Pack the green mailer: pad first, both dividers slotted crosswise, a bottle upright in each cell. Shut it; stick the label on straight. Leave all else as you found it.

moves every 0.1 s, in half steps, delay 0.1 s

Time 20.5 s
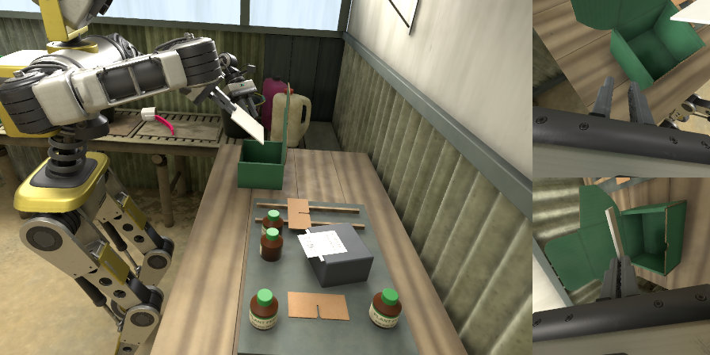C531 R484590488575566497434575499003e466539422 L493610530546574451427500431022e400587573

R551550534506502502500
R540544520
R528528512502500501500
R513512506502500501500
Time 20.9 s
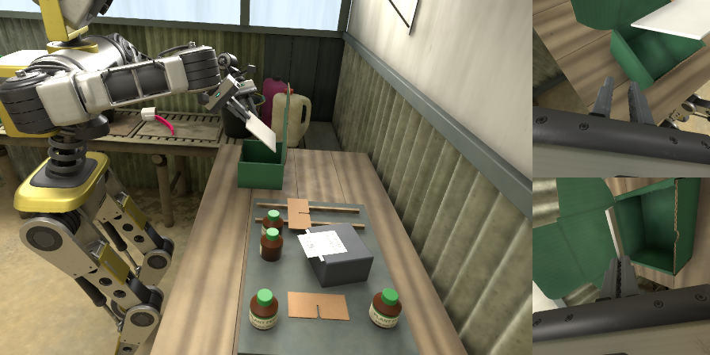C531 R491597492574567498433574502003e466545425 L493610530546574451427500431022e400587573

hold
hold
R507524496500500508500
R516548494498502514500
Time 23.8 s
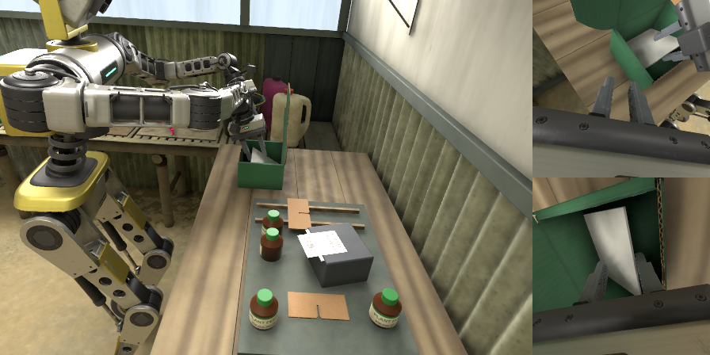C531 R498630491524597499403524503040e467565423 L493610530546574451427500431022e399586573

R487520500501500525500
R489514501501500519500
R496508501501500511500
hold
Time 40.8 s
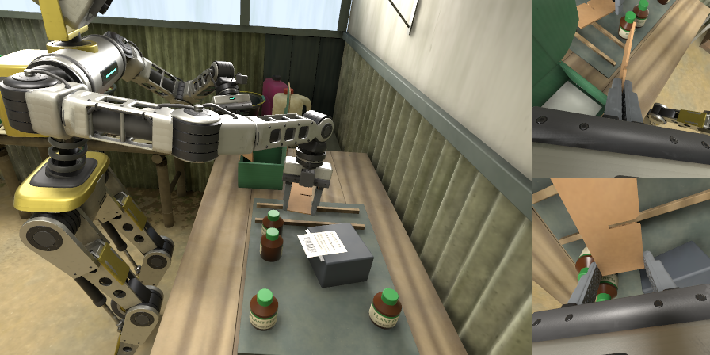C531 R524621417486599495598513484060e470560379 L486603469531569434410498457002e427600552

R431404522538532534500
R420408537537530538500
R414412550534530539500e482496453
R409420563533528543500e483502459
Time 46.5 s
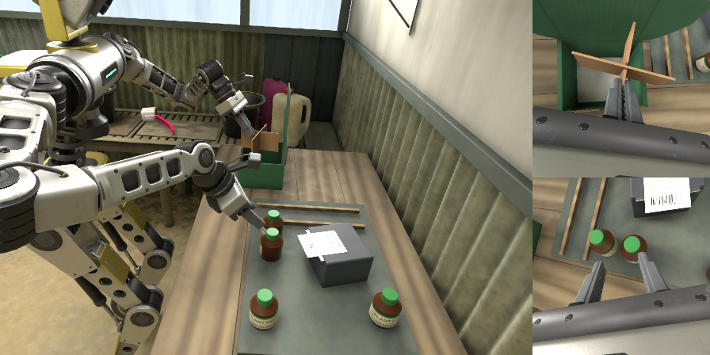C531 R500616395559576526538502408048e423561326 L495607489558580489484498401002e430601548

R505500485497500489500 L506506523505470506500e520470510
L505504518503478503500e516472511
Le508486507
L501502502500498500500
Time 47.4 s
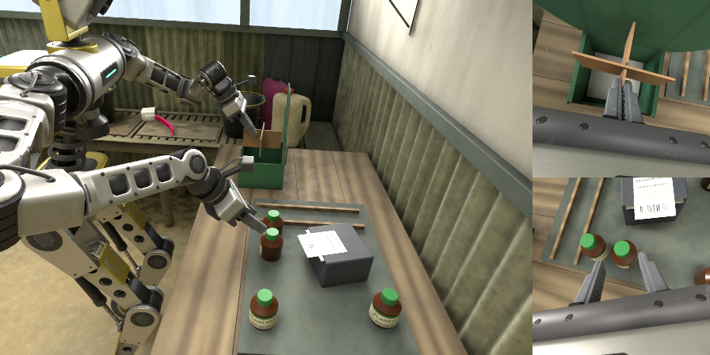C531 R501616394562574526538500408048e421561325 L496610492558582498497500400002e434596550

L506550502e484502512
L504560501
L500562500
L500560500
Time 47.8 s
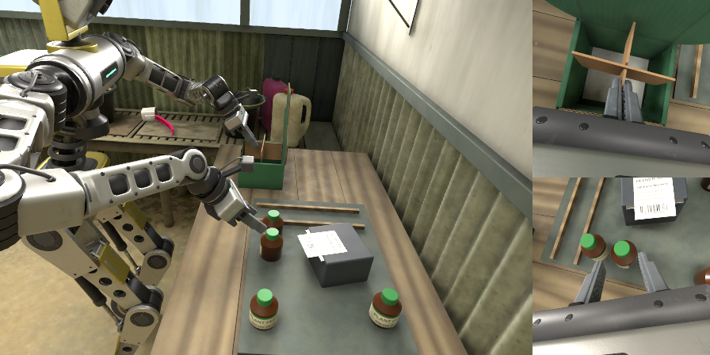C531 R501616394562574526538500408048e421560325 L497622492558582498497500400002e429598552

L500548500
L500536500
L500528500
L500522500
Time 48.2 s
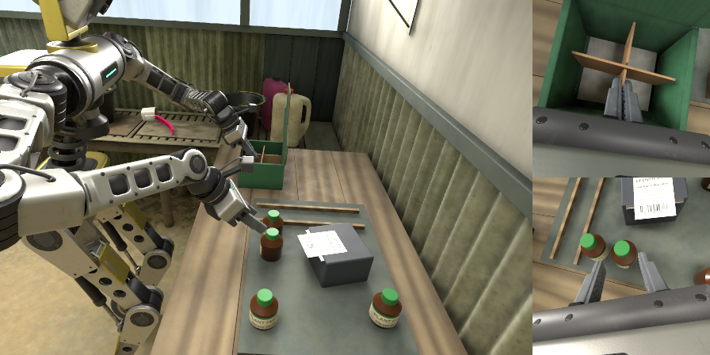C531 R501616394562574526538500408048e421560325 L497631492558581498497500400002e426601552

L499514502499500502500
hold
hold
hold
L501500498500500500516
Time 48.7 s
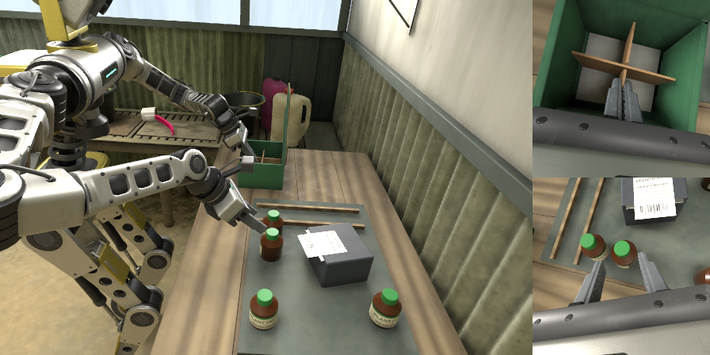C531 R501616394562574526538500408048e421560325 L497633492557582498497500400002e426601552

hold
hold
hold
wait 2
R515518506500500500496 L485478502
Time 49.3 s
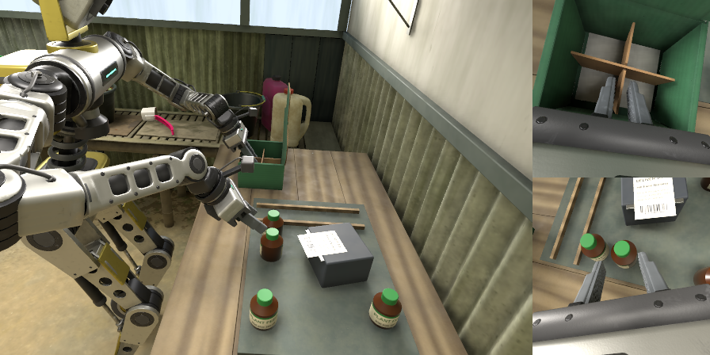C531 R501616394562574526538500408048e421560325 L497633492557582498497500400018e426601552

R528534510500500500494 L472456502
R528536510 L468440501
R524530509 L472430504500502500500
R519522508 L479432521501512498500
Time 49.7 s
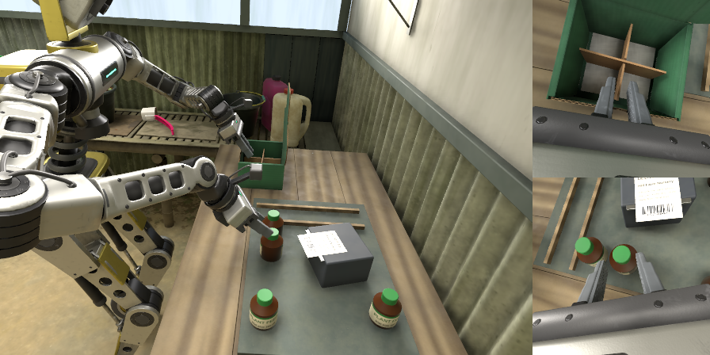C531 R507623396562574526538500408042e428564328 L491620493558582497496500400018e427598554

R515518506 L490444541499524498505
R513516506 L502466565497540495500
R513516506500500500483 L509486584496552493503
L511494591496554493500
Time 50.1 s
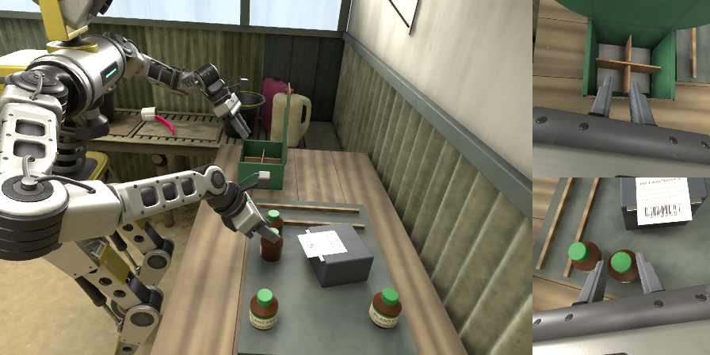C531 R510627397562574526538500408034e431566330 L490612506557580480468499405026e413586570

R501502502 L511492589496554493503
L509492582496550493500
L508492571496544493500
R500502500500500500494 L507494554498534493500
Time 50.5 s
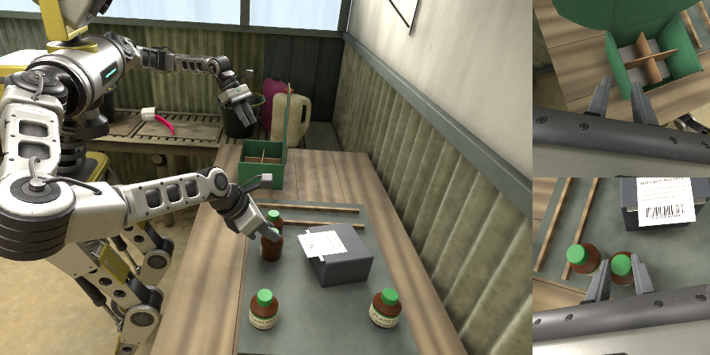C531 R510627397562574526538500408029e431566330 L492610523551576460439499421029e400573578

L503496538500524494500
L501498519499514498500
hold
hold
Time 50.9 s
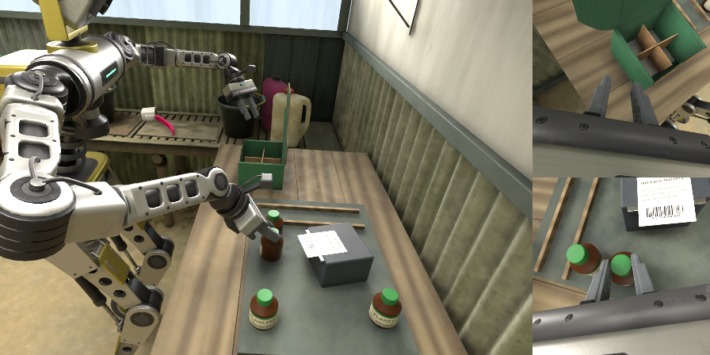C531 R510627397562574526538500408028e431566330 L493609530546574451428500431029e399572579

hold
hold
hold
R500474500e497484495
R500442500e495476494
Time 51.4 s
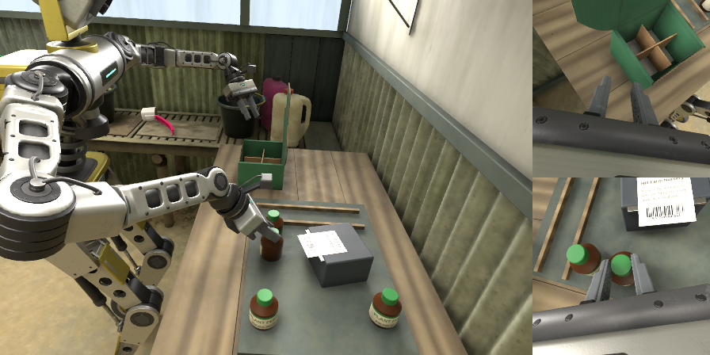C531 R510626397562574526538500408028e431565330 L493610530546574451428500431029e399572579

R500414506500498500500e493474494
R497406518e502470499
R493416552500498500500e528480512
R489436588500498500500e557490531
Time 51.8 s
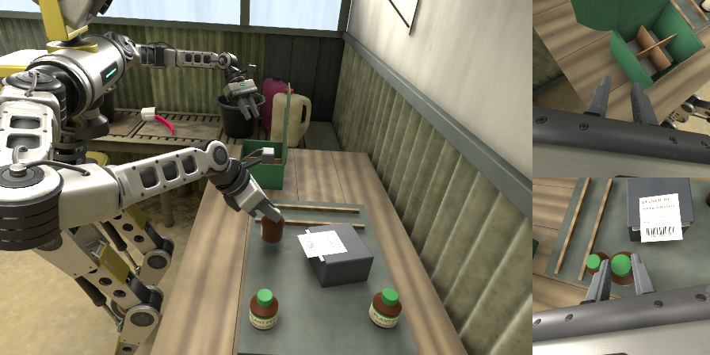C531 R509607403561575526539500408028e433560330 L493609529546574451428500431029e399572579

R487452609501498498500
R489462616501498498500
R488470618500498500500
R490476618500498500500
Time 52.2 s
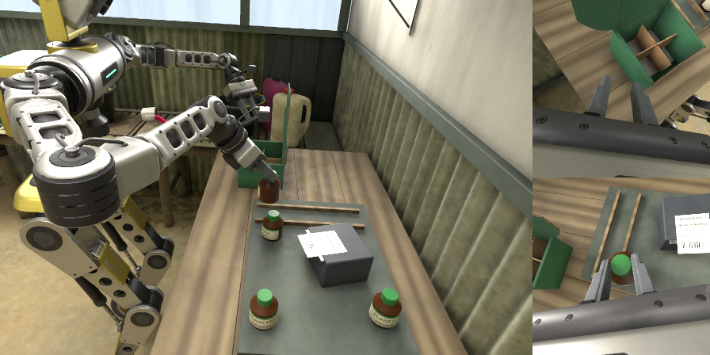C531 R506598428561575527541500409028e451559344 L493609529546574451428500431029e399572579

R492482621e576490595
R492486621
R494488621501498498500
R496492622
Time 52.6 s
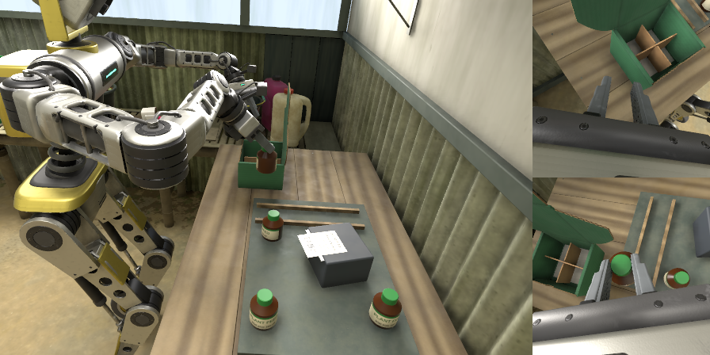C531 R505595451561574527541500409028e467558368 L493609530546574451428500431029e399572579

R498496620502496501500
R500502621e523498615
R506508621e512498614
R512514616501498498500e502504613
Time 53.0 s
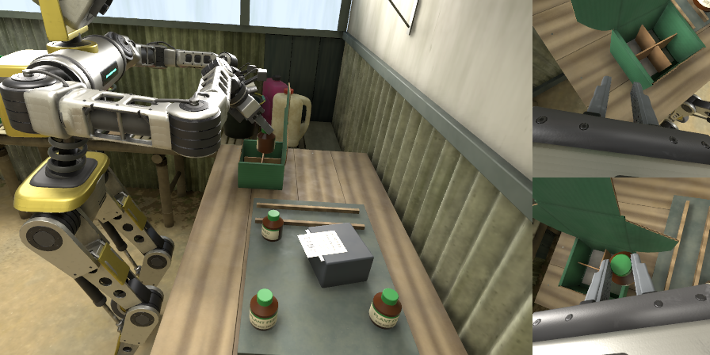C531 R505595478560574529543500410028e472558394 L493609529546574451428500431029e399572578

R519524597e495512596
R526530576500496500500e491516574
R527530552e491512552
R524526532e492514533
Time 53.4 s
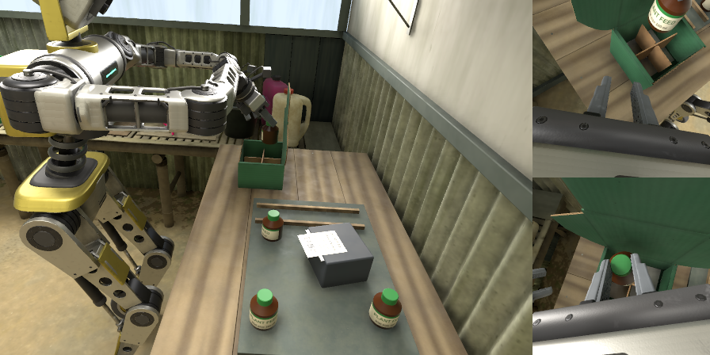C531 R510600498560575529544500410028e471560411 L493610530546574451428500431029e399572579

R514514515e496508513
R505504504
hold
hold
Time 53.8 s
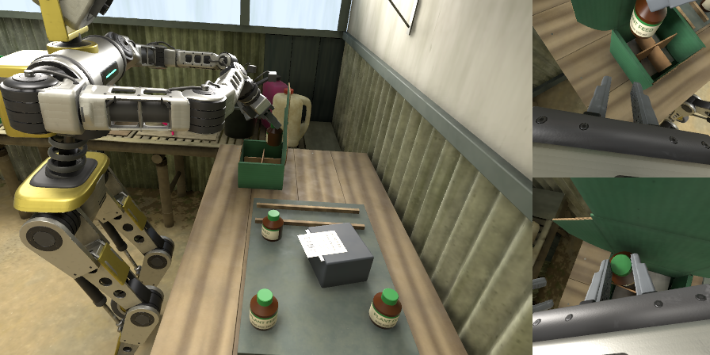C531 R512603501560574530544500410028e470561413 L493609529546574451428500431029e399572579

hold
R501516498
R501536498
R501554498
R501562498
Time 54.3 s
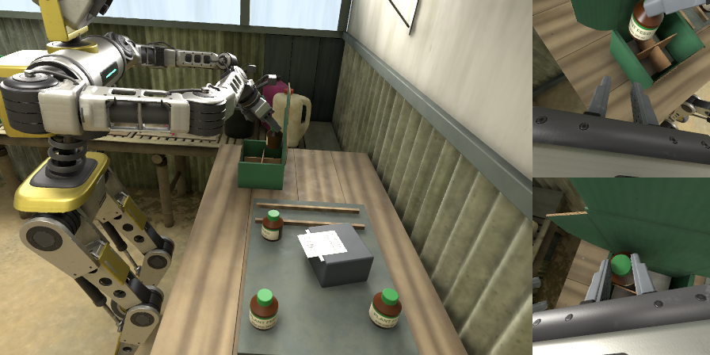C531 R513609501560574529544500410028e470565413 L493609530546574451428500431029e399572579

R498564499
R498560499
R500548500
R500536500
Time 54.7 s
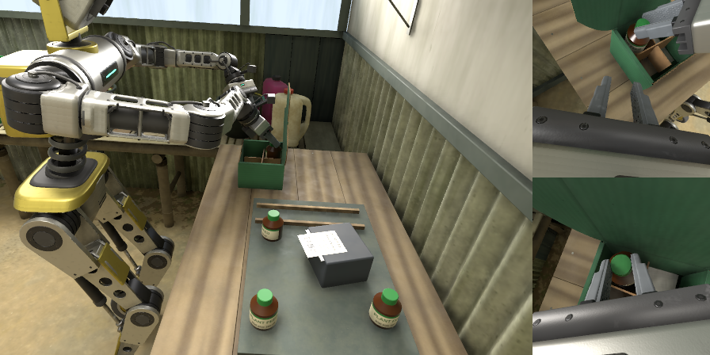C531 R513623501560574530544500410028e468572414 L493609530546574451428500431029e399572579

R498526501
R498520499
R500512500
R500504500
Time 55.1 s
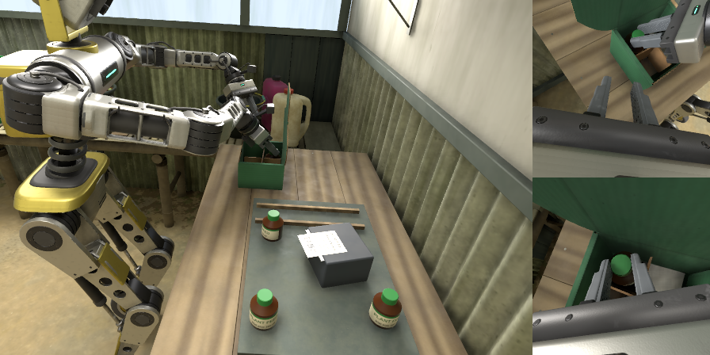C531 R513628501560574530544500410028e468574414 L493609530546574451428500431029e399572579

hold
hold
R500504500500500500510
hold
hold
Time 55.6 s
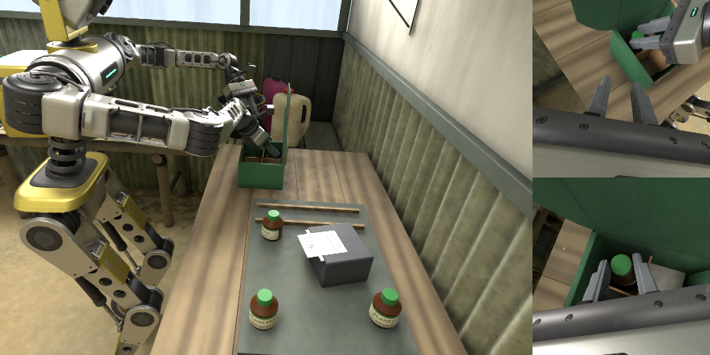C531 R512628501560574530544500410038e468575414 L493610530546574451428500431029e399572579

R500498500
hold
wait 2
R487474494
R475448486
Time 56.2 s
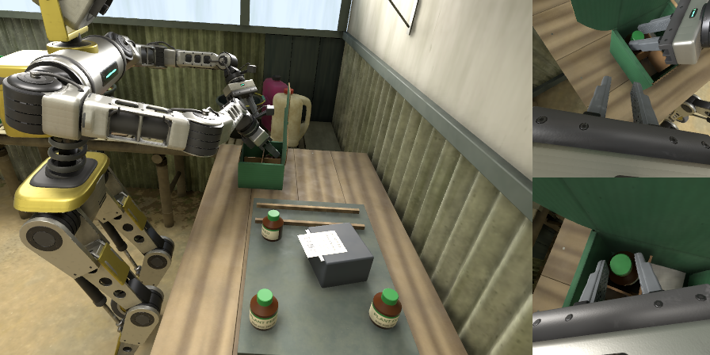C531 R511626500560574530544500410038e468574413 L493610530546574451428500431029e399572579

R471436473
R471438456
R481460423500498500500
R492490391499496502503e508484388
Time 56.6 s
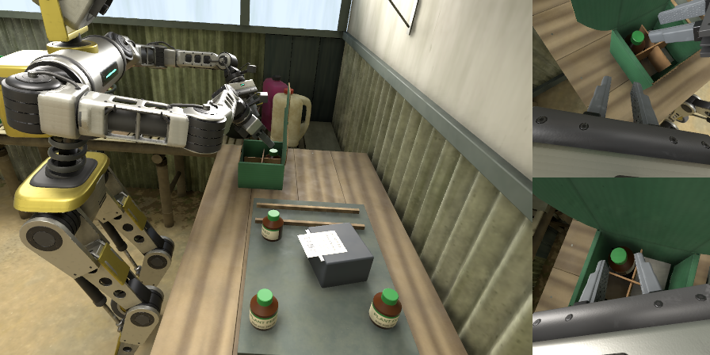C531 R506614493560574530545500411038e471568401 L493609530546574451428500431029e399572579

R497502374e497488374 L500500500
R496506372500496500500e484494370
R495508374e471496371
R497508374498496499500e459492376
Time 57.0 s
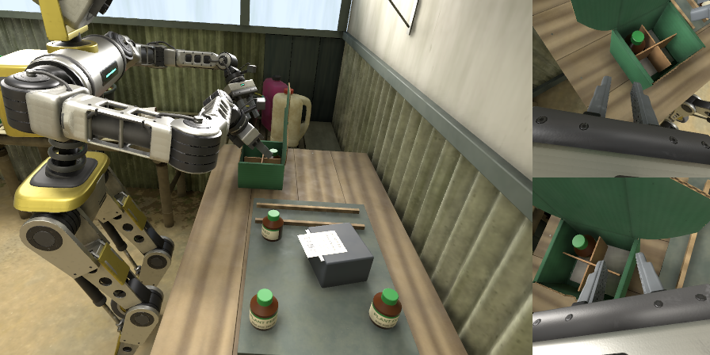C531 R504614462559574532547500412041e468566373 L493610530546574451428500431029e399572579

R497506374e448488380
R495506374499498502503e433488380
R495506374499496502500e422484390
R496506378e415482400
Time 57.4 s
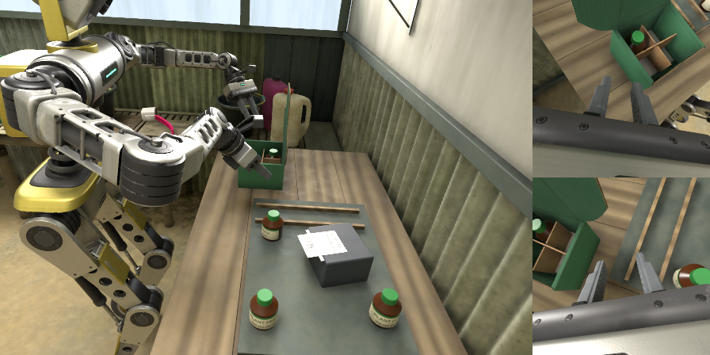C531 R503616434558574533550500413044e453563347 L493610530546574451428500431029e399572579

R497504389500498500500
R497504403500498500500
R499504427
R498502449500498500500
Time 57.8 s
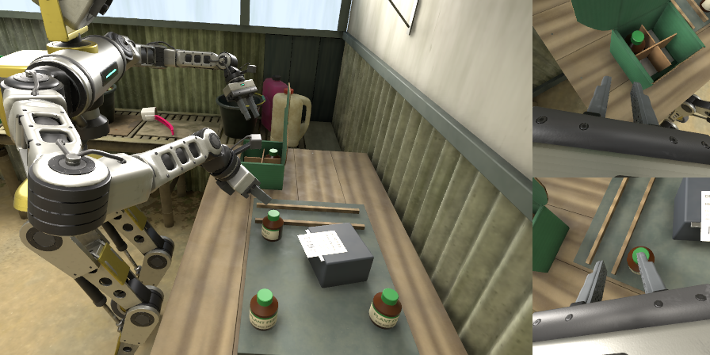C531 R502616414558574534551500414044e436561332 L493609530546574451428500431029e399572579

R500502473
hold
hold
hold
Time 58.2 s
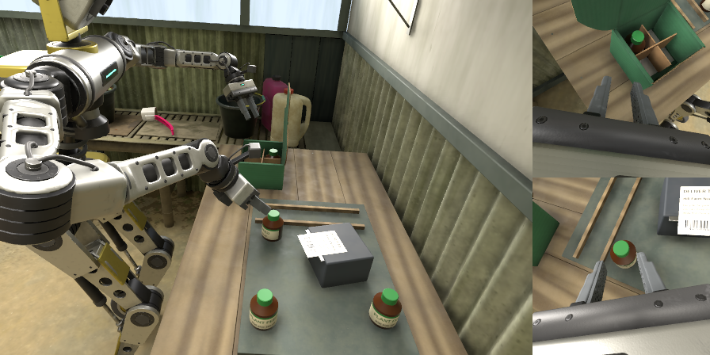C531 R502616409557574535552500415044e433560330 L493610530546574451428500431029e399572579

R512516508
R525532516500500500497
R528534519
R523530515
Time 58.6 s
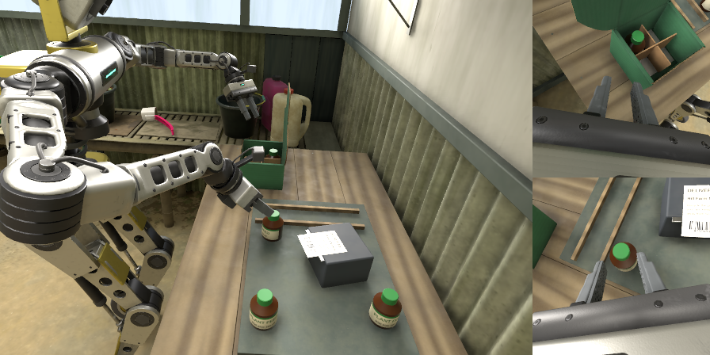C531 R506621412557574535552500415041e438563334 L493610530546574451428500431029e399572579

R518524511e524502517
R514518508e517504513
R515514506e512508510
R510516507
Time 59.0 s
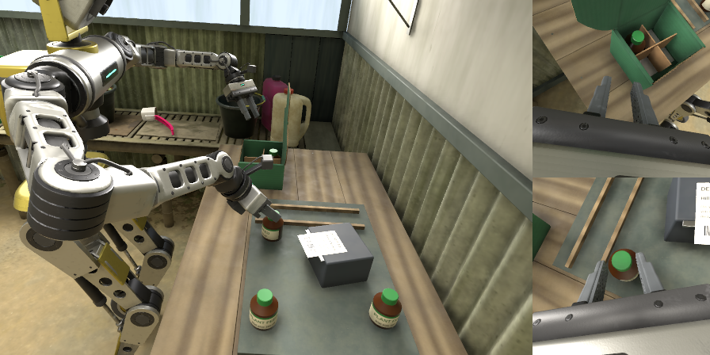C531 R510626414557574535552500415041e442564337 L493609530546574451428500431029e399572579

R507510504
hold
hold
R500500500500500500483
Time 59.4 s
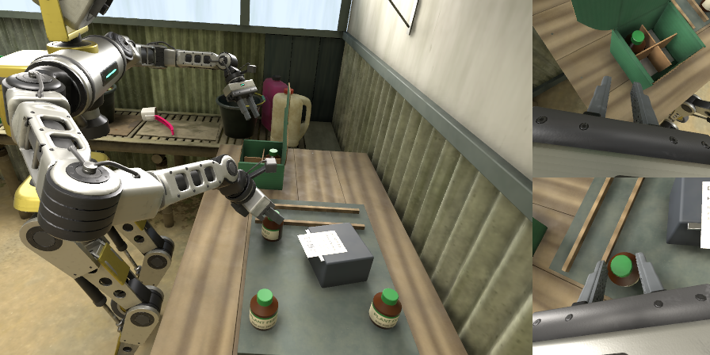C531 R511627415557574535552500415041e443565337 L493609530546574451428500431029e399572579

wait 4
R500500500500500500494
hold
hold
R499474502
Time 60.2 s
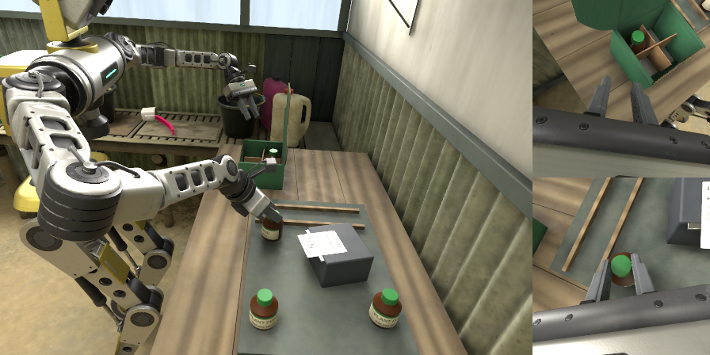C531 R511627415557574535552500415028e443565337 L493609530546574451428500431029e399572579

R497452512500502500500
R493452546498508499500
R488464582500512500500e556498550
R485466602500514500500
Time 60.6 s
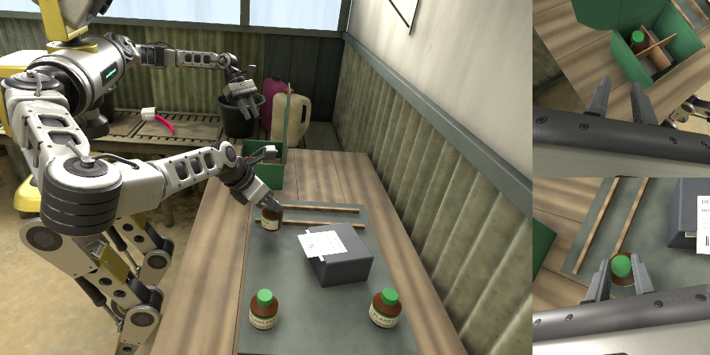C531 R510619422558574532548500413028e449563342 L493609530546574451428500431029e399572579

R483462608500516500500
R481456609500516500500
R481452607500514500500e563488604
R484452606501514498500e555478612
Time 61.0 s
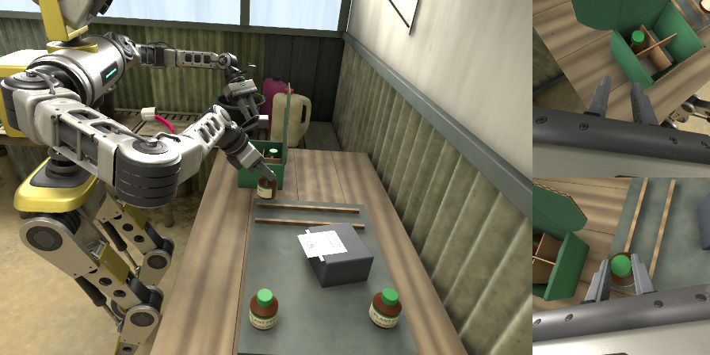C531 R506610445562575525538500407028e465563363 L493610530546574451428500431029e399572579

R486452606501516498500
R491456608502518501500
R501462604502518501500
R515482590500518500500
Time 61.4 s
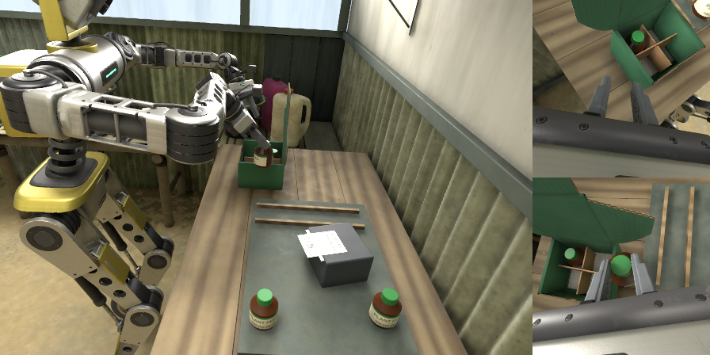C531 R504601469565574517525500403028e472559391 L493610530546574451428500431029e399572579

R530504569500518500500
R535518544501516498500
R531522522501510498500
R519516508
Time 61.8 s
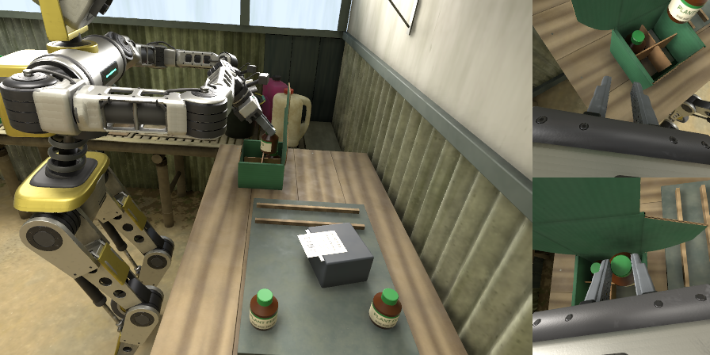C531 R510602482566574508512500401028e472560406 L493610530546574451428500431029e399572579

R506506500
R501500498500500500500
hold
R500502500
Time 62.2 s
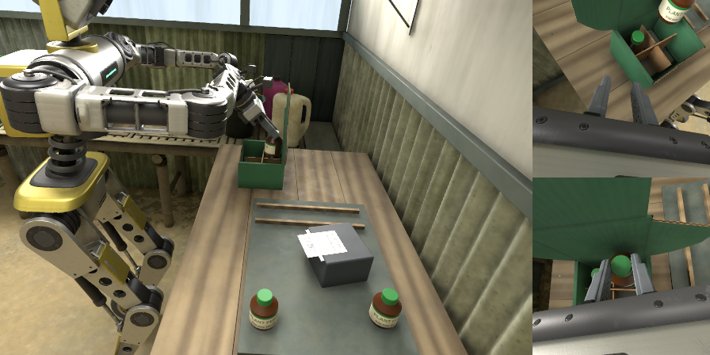C531 R512603483566574508511500401028e472561406 L493610530546574451428500431029e399572579

R500516500
R500534500
R500552500
R500562500
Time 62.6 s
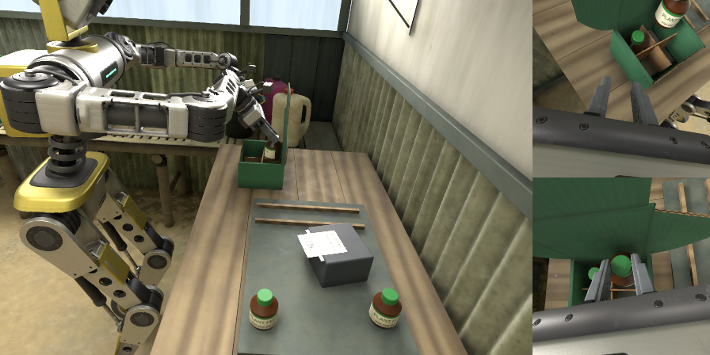C531 R512612483566574507511500401028e471564407 L493610530546574451428500431029e399572579

R500564500
R500560500
R500548500
R498536499
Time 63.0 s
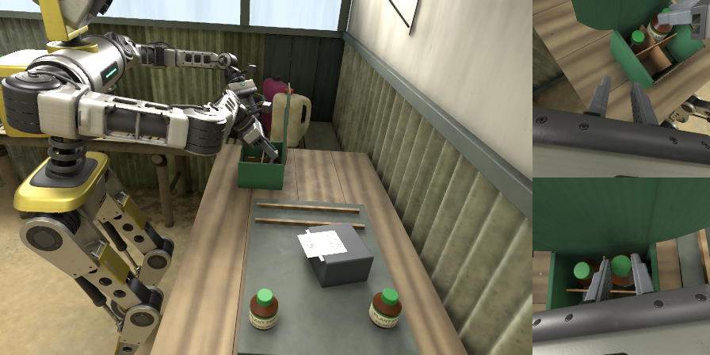C531 R512624483567574508511500401028e470571407 L493610530546574451428500431029e399572579

R498526499
R500522500e499504504
R502512501
R500502500
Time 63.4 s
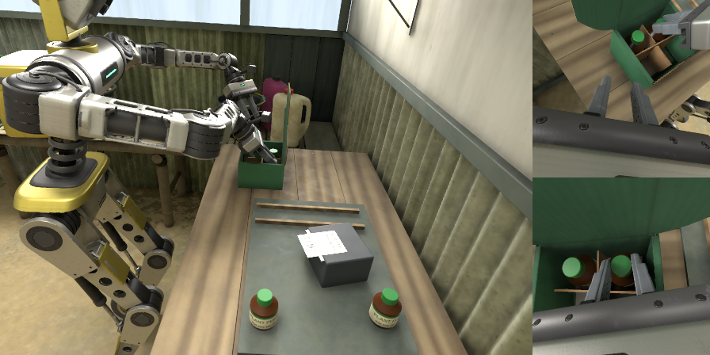C531 R512628483567574508511500401028e469573408 L493610530546574451428500431029e399572579

hold
hold
R500502500500500500510
hold
hold
